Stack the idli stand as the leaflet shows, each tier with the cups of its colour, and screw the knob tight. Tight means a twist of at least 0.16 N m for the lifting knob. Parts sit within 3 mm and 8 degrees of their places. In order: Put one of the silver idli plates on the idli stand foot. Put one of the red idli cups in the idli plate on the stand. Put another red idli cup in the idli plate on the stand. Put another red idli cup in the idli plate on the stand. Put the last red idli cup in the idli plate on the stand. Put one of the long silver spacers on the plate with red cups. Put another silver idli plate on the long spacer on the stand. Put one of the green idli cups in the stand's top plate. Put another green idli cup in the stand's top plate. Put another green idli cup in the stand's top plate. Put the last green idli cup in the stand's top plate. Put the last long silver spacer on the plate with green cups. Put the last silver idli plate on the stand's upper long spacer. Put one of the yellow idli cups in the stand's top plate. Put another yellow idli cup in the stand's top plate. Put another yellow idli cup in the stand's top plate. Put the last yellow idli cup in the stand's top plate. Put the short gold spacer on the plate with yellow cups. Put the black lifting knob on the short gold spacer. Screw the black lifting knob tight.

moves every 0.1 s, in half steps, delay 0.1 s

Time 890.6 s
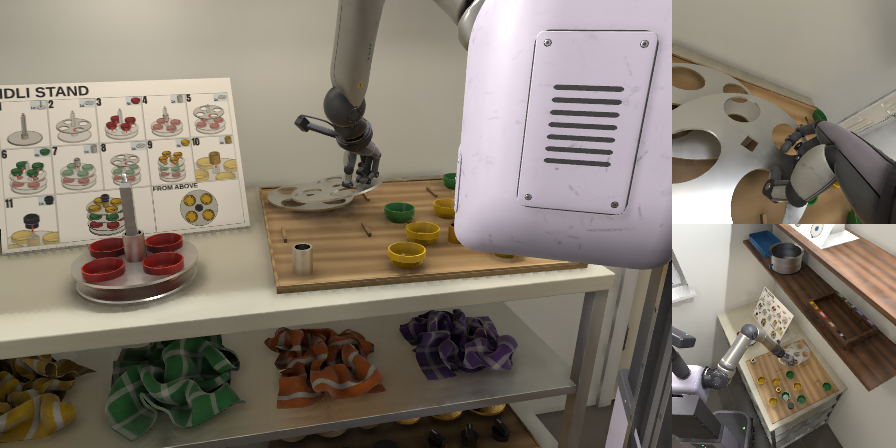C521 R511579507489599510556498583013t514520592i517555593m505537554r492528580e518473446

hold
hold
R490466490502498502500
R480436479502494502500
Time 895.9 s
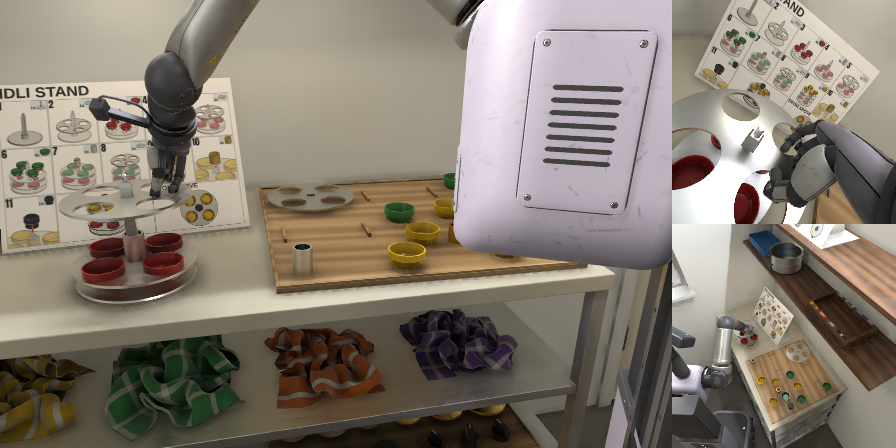C521 R434566447477597491487506599013t513521592i517555593m505537554r492529585e500469419

R503558496499500504500
R502544498498500508500r500503502
R502526498
hold
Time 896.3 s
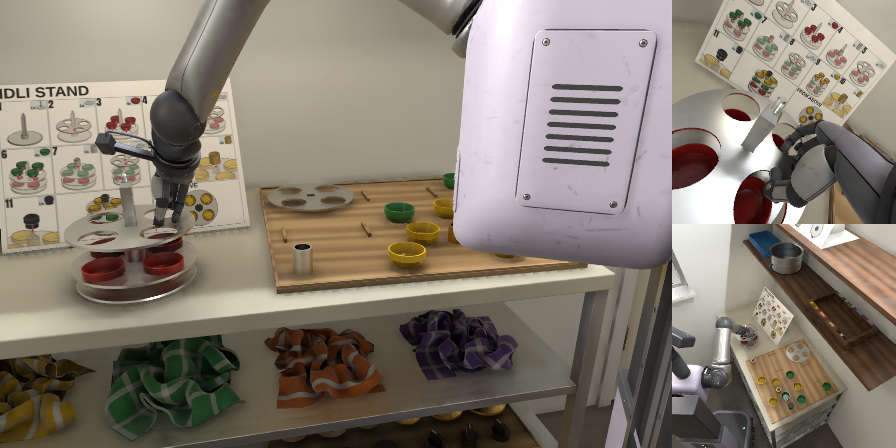C521 R434576447476597491487506599013t513521592i517555593m505537554r491528586e495475416

hold
hold
hold
Rt502515492i501484491r500501499
R502496498t501506498i500494498r500501500
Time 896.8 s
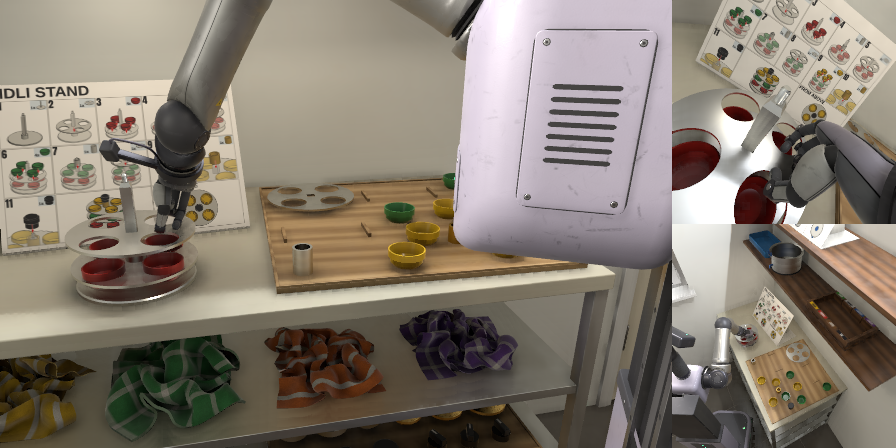C521 R434578447474596491487506599013t513521592i517555593m505537554r491529586e494476415

Rt500499500i500501500r500500501
R502496498t500498500i500502500r500500501
R502494498t499496500i500504499
R500490498t499495500i500505500
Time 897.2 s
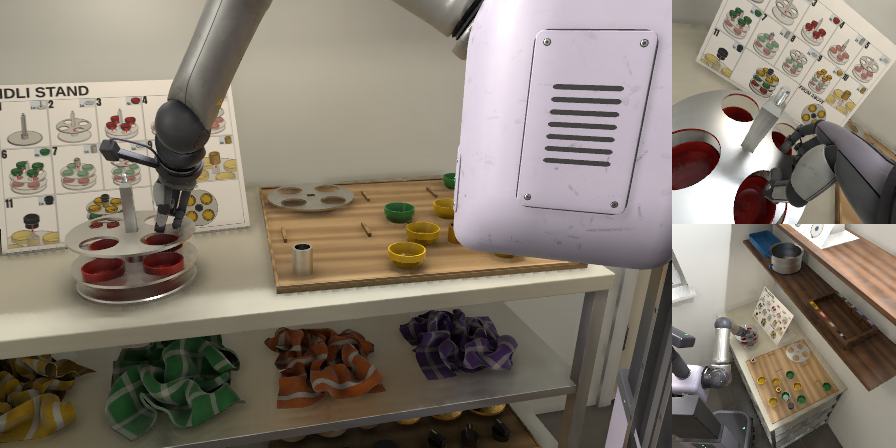C521 R435578447474596491487506599014t513520592i517556593m505537554r491529586e494475415

R500482498t500493500i499509500m500500504r500498484
R500470498t501496499i498507500m500500505r500500478
R506446499500502500500i497504499m500500505r501503478
R518426502500508498500t501500499m500500504r501503489
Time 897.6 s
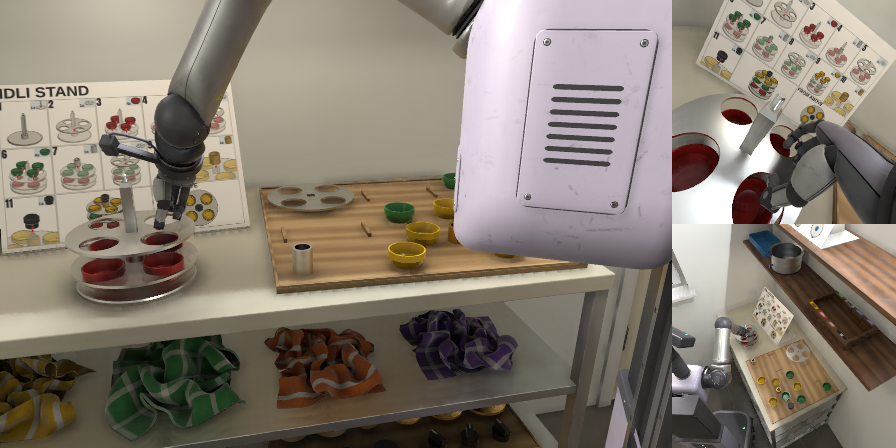C521 R434576447474596491487506599025t512513592i516564592m505536557r491527571e495474415

R560430515501526496500m500500503r500503493e549440502
R609450527502544492500t500500499m500500502r500502497e548442496
R647476539502560488500r500502498e544448493
R664490545501566486500m500500501r500502498e541458500
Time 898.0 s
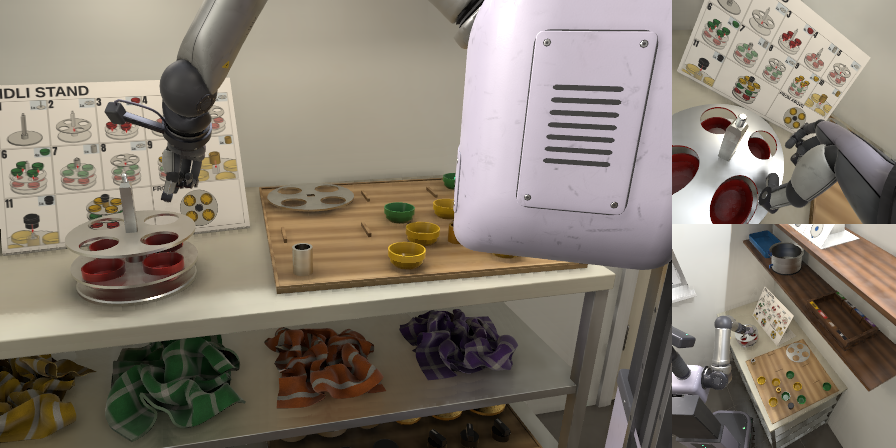C521 R442566449475597494498506600025t513513591i513565592m505536561r492532558e502465416

R672500546499568485500
R674506549499568487500
R674510547499568487500
R674512547497568487500e534486532
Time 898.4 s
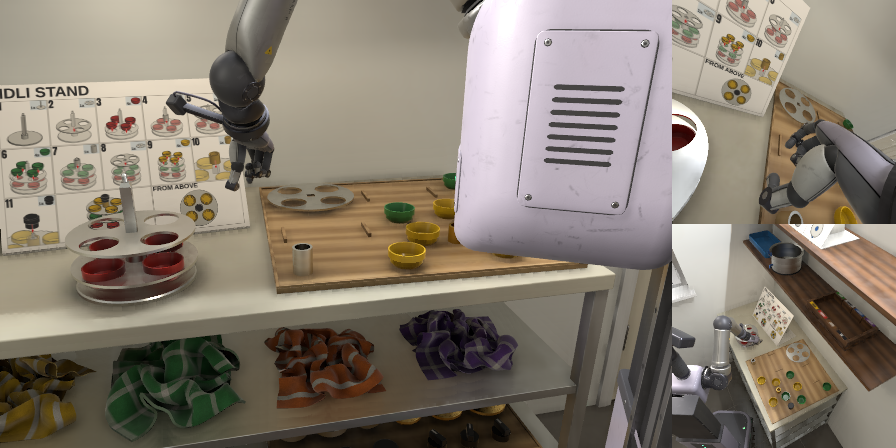C521 R468565457480598502534505594025t513513590i513565592m505536562r492534556e508459417

R672512546496566489500e533490538
R672514546496564489500e536494542
R672514546494562489500e536498551
R673516544494562491500
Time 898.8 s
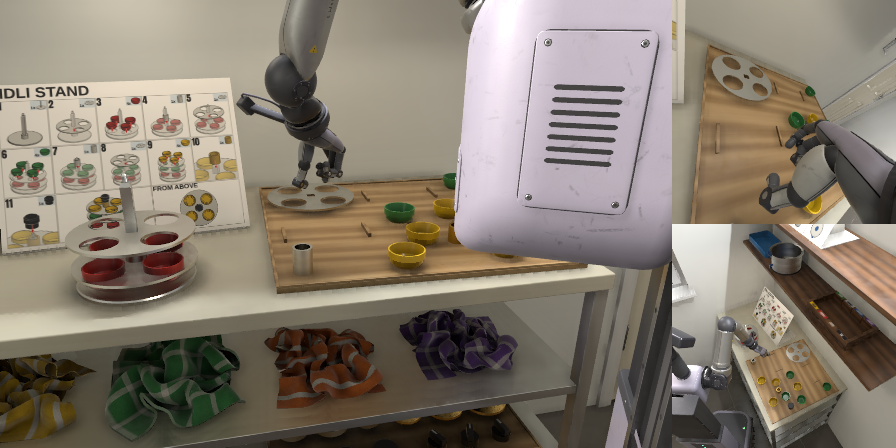C521 R496567465487599505565504576025t513513590i513565592m505536562r492534556e514457422

R671518544494560491500
R671520544493558492500
R671522544493556492500
R671522544493556492500
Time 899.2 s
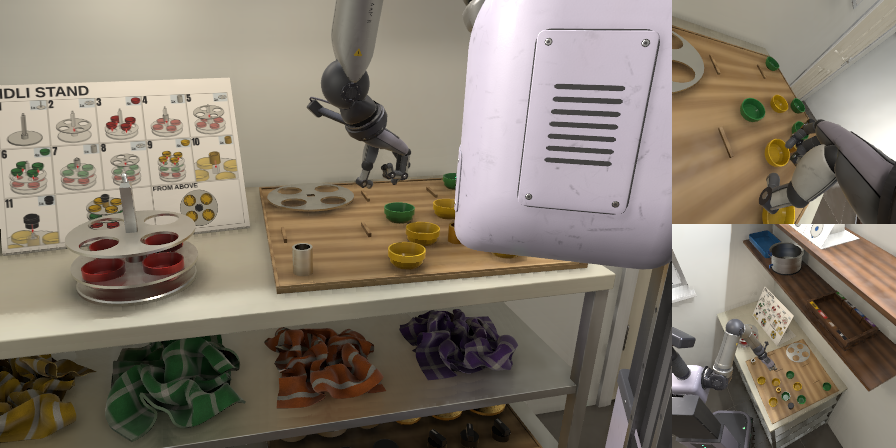C521 R524570473494600505587503550025t513513590i513565592m505536562r492534556e521457432

R671526544495554493500e561530572
R667530541495552493500e564538573
R650534537495546495500e559544568
R624536530497538495500
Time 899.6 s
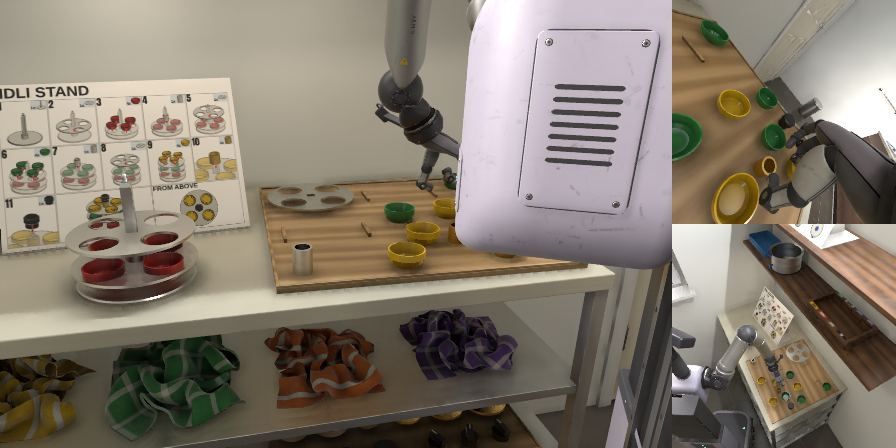C521 R551574480498600502598501521025t513513590i513565592m505536562r492534556e532461444

R582528519498524498500
hold
hold
hold
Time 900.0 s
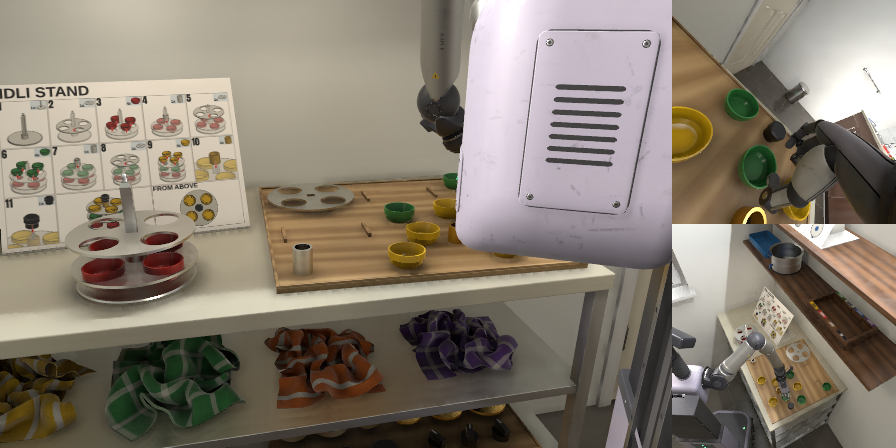C521 R568579484500600500600500504025t513513590i513565592m505536562r492534556e539467452

hold
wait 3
R498498500
hold
R498500500
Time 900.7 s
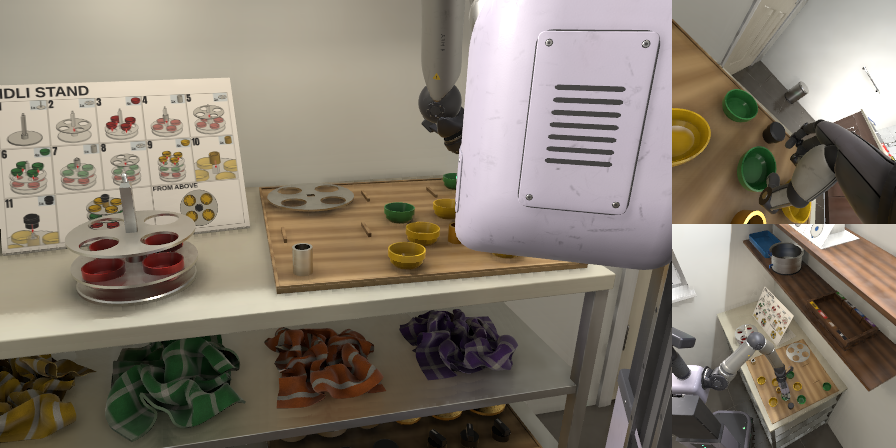C521 R568579484500600500600500504025t513513590i513565592m505536562r492534556e539467452

R498500500
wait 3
Rt500500501i500501501
Rt501497507i500506508m500501510
Rt502489512i502515513m499512529
Rt501481512i503519510m499531539
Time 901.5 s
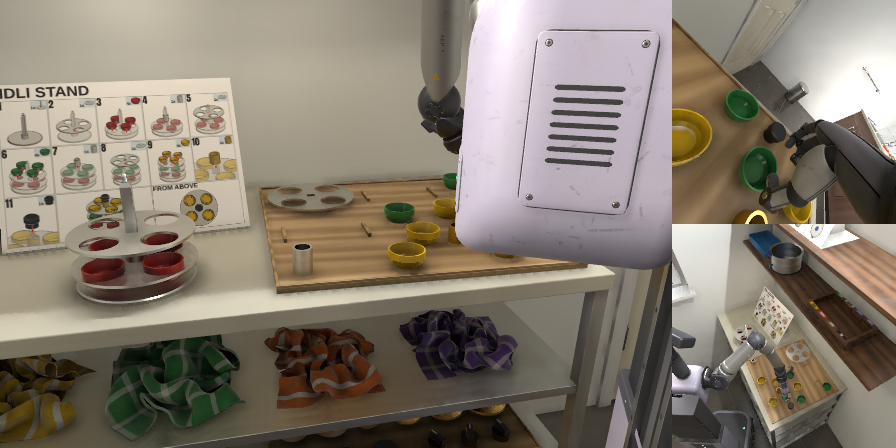C521 R568580484500600500600500504027t513512593i513568595m505536565r492534556e539468452

Rt501481506i506515504m500548530
Rt499489500m501536514
Rt498495499i503502500m501523502
Rm501511499
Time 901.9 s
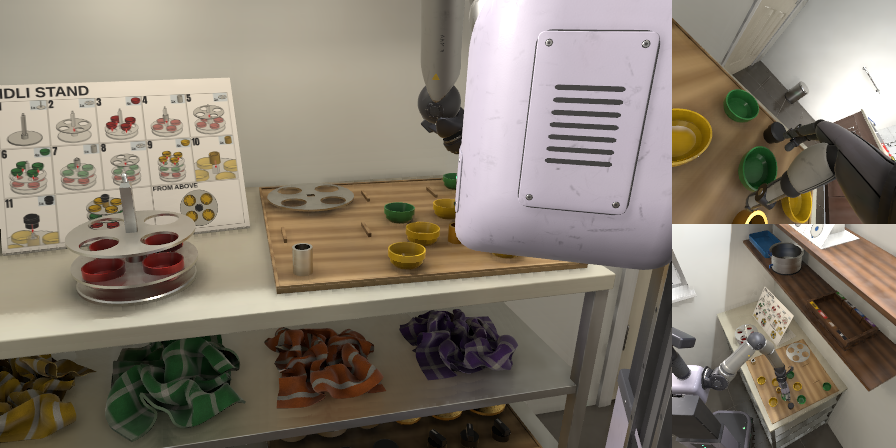C521 R568580484500600500600500504080t515492604i518589604m505579606r492534556e539468452

Ri501500500
R498500498t500507501i501497501m500498499
R499514496t500508501i500495501m500495500
R499532496t500507501i500495501m500495500
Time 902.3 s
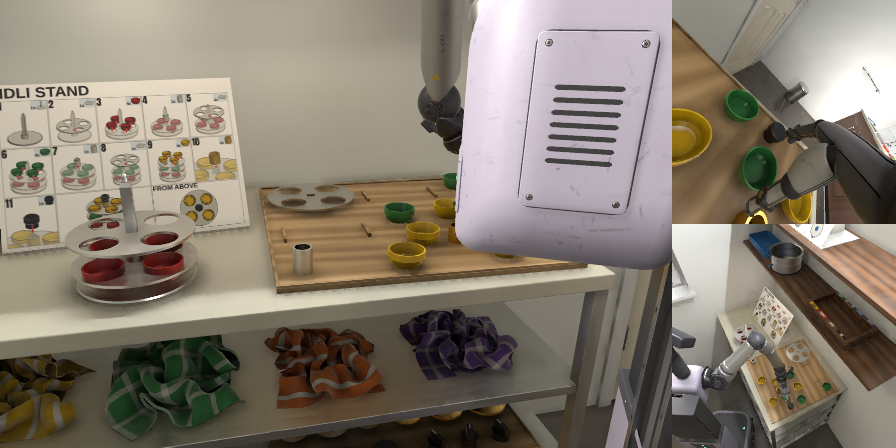C521 R568580484500600500600500504081t513492604i520588605m505588605r492534556e539468452

R501546496i500498500m500495500
R500548498500502500500i500501499m500495500
R501534496i500503498
R498518498i500503498
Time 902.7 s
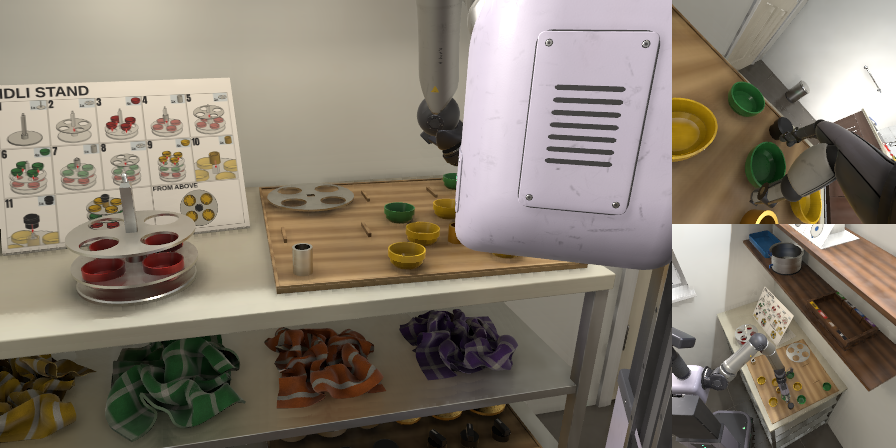C521 R568586484500600500600500504070t513498605i520579607m505581605r492534556e537472455

R499506496500500500500i501503498
R498500498t500501500i501507498m500499500
Rt500511501i500502500m500494500r500500498
Rt500500499i500503498m500501500r500500499
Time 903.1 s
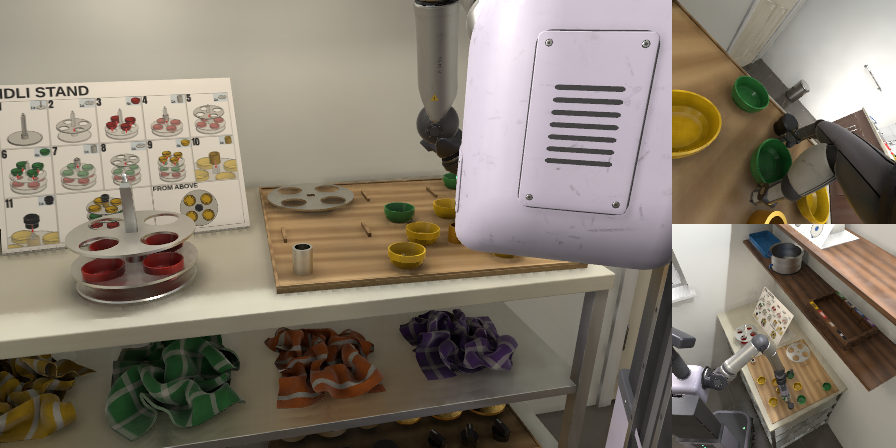C521 R568588484500600500600500503069t513499605i520580607m505580605r492534556e537475456

Rt500502499i500494498m500495500
R500500498t500501499i500493499m500495500r500500501
Rt500504500i500497500m500495500
Ri500499500m500499500
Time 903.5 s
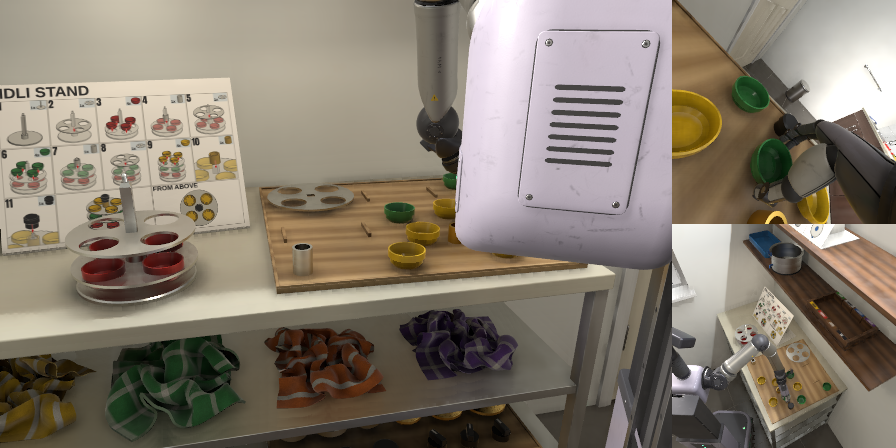C521 R568588484500600500600500503060t513503604i520576605m505574605r492534555e537475456

Rt500513500i500494500m500494499r500500499
Rt501523498i499488500m500489499r500500497
Rt501526496i499487499m500487497
R498496498t501520498i499491500m500490499r500500498
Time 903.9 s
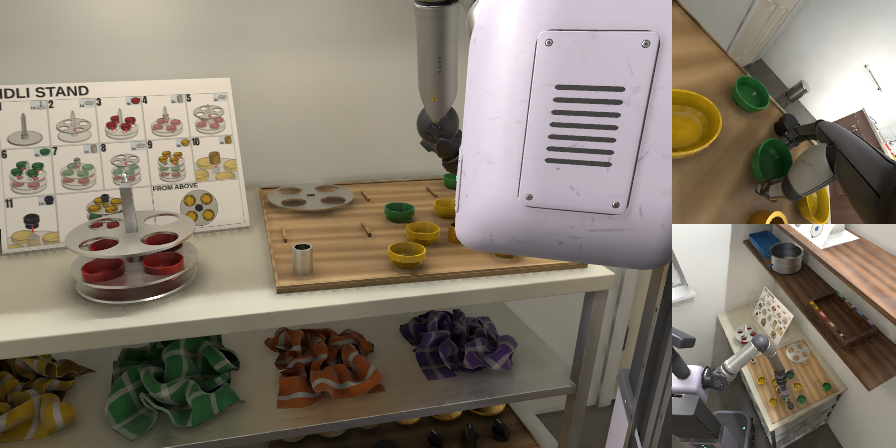C521 R568588484500600500600500503053t513508605i520573606m505573605r492534553e537475456

R498486498t500516499i500492500m500491499r500500498
R498466498t500511499i500495500m500493499r500500498
R500448498t500508500i500496500m500495500r500500498
R500434498t500507500i499497500r500500498
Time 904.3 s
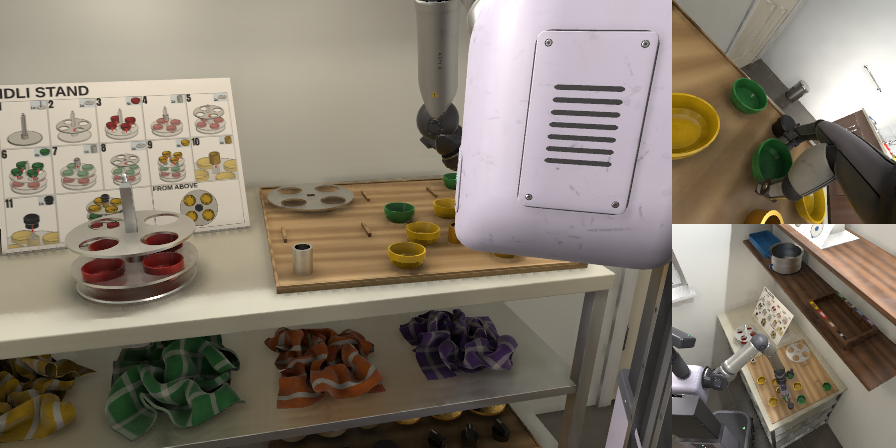C521 R568586484500600500600500503053t513507605i520572606m505573605r492534551e537473456

R500438498t500507500i499498500m500496500r500500498
R500458498t500509499i500497500m500494499r500501498
Rt500511499i500496500
Rt500512499m500493499r500501499
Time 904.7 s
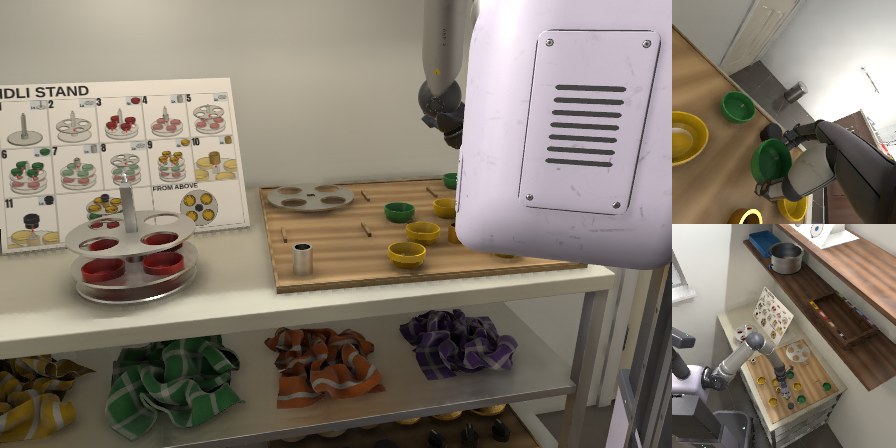C521 R568577484500600500600500503054t513506605i520573606m505572605r492535548e540466451

Rt500509500m500495499r500501499
Rt500507500i500498500m500496500
R495496497t500504500i500499500m500497500
R470474488500492500500r500500502
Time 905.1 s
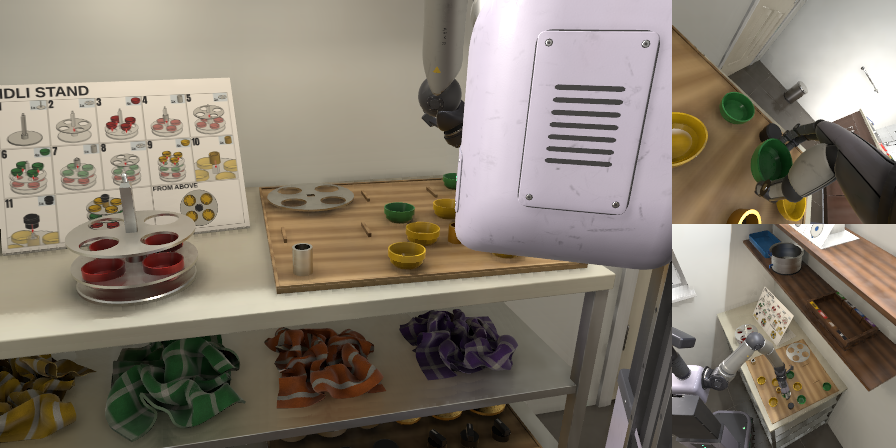C521 R568577484500600500600500503054t513506605i520573606m505573606r492536547e540465450

R434452476500482500500t500505500m500496499
R390440459500470500500t501507500i499498500m500495499e461446433
R358442446500460500500i499497500e448448424
R339452438500456500500e444460425
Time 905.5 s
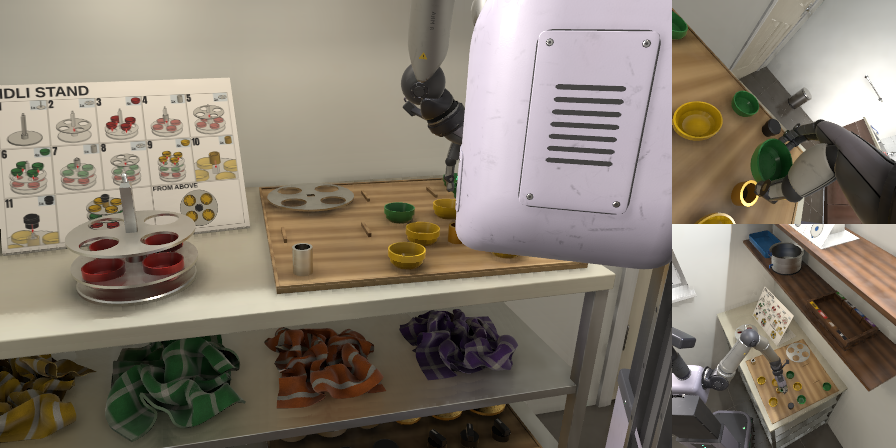C521 R557570480500600500599500514054t513506605i520573606m505572605r492536549e538460445

R330462436500452500500t500507500r500500499e447470432
R328470435500452500500i500498500e450482438
R326476435498450500500e450490447
R324480435498452500500e449500452
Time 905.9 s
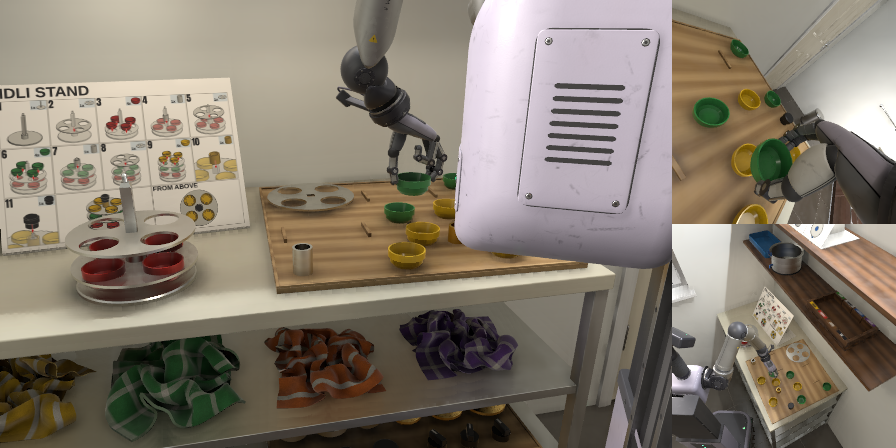C521 R530564471500600501592499539054t514506605i520573606m505572605r492536549e528454433

R322484434498452502500t499506500m500496500r500500501e445506458
R320486432498452502500
R320488432500450502500
R320490432500450502500t500507500
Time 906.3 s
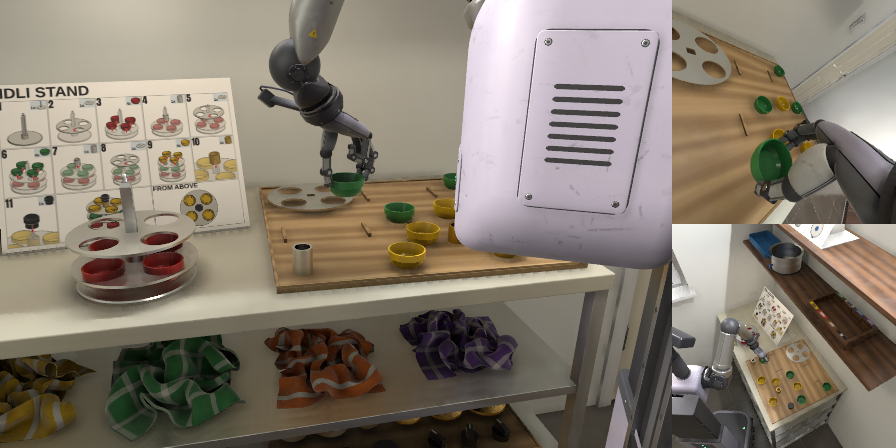C521 R501561460501600500578499562054t513506605i520573606m505572605r492536549e519455425

R320494432500450502500e434534464
R322498432498452502500r500500499e432542465
R322500432498452502500e430550463
R322504432500450502500
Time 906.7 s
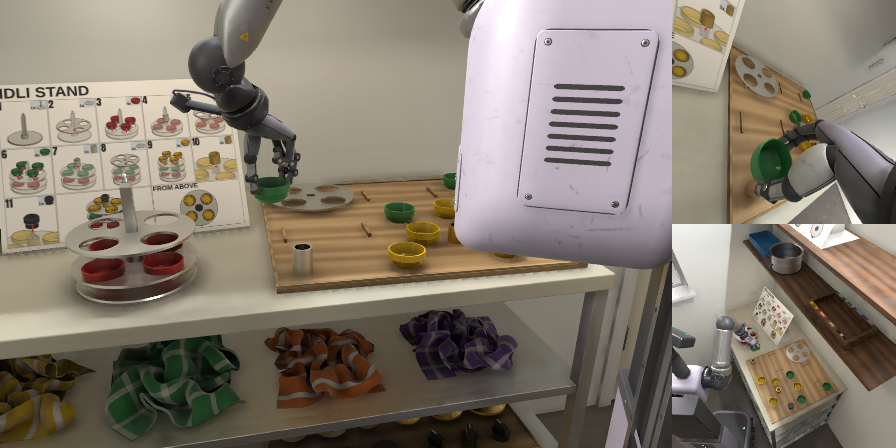C521 R473561450501600500558499581054t513506605i520573605m505573606r492536549e509460419

R324510433500450502500
R341520440500456502500
R366530449500462502500
R411526467500476502500
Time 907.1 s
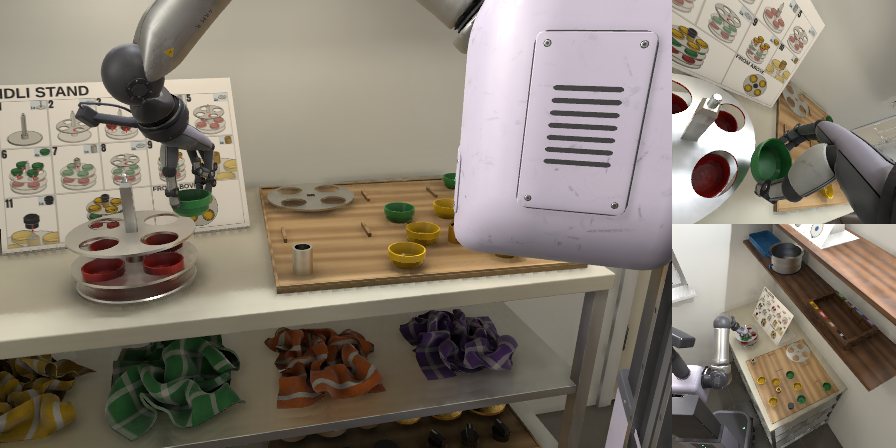C521 R446563440501600500535499594054t513506605i520573605m505573606r492536549e497470414

R453516482
hold
R496498499500498502500
R500498500
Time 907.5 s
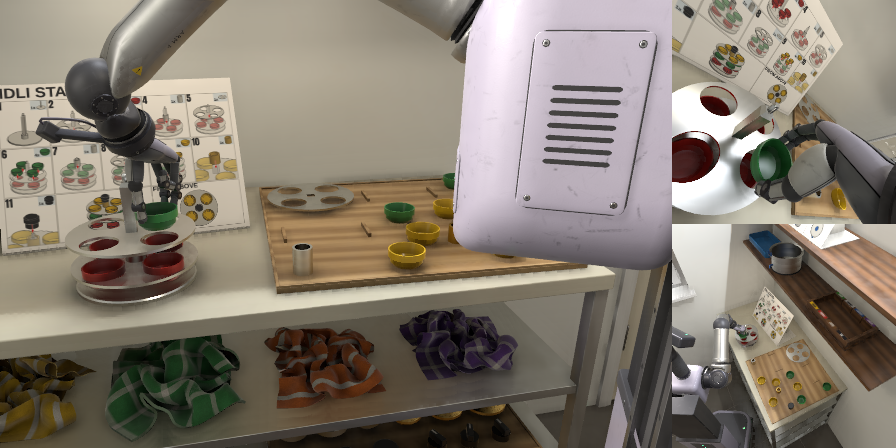C521 R437566437501600500528500596054t513506605i520573605m505573606r492536549e492478412

hold
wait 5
R502496498
R504496499
hold
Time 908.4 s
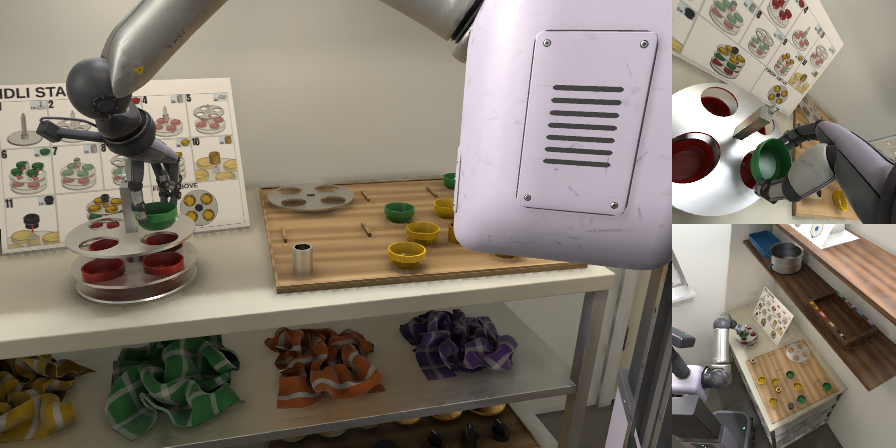C521 R437566437500600500527500596054t513506605i520573605m505573606r492536549e492477412

hold
hold
hold
R501518496500500498500
R501536496501500496500
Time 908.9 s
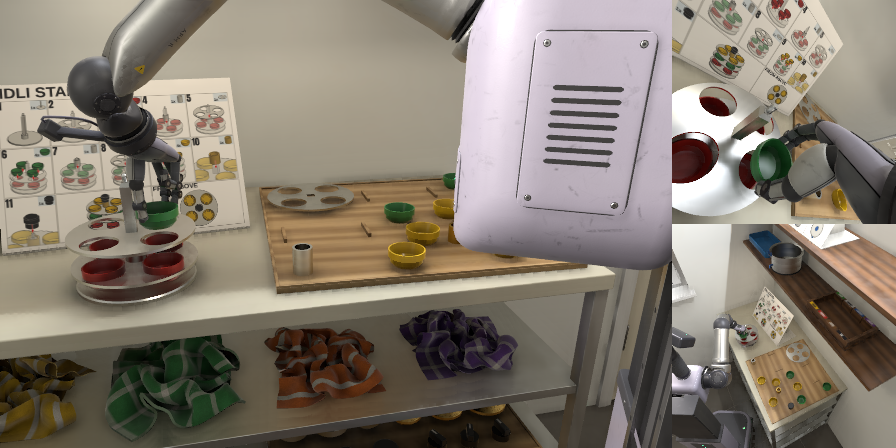C521 R437565437500600500527500596054t513506605i520573605m505573606r492536549e492477412

R501548496
R500546498e483530492
R500530498
hold
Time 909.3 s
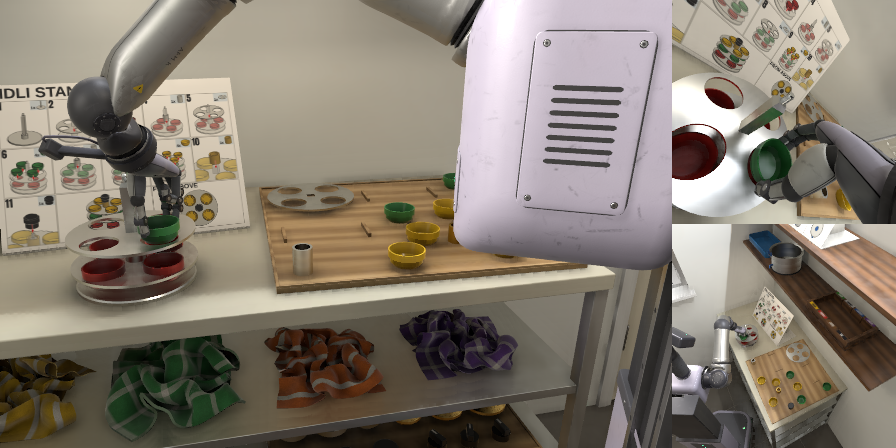C521 R437572437502600500527499596054t513506605i520573605m505573606r492536549e490482412

hold
hold
hold
Rt500504500i500499500m500498500
R502496498t500499500i500499500m500499500
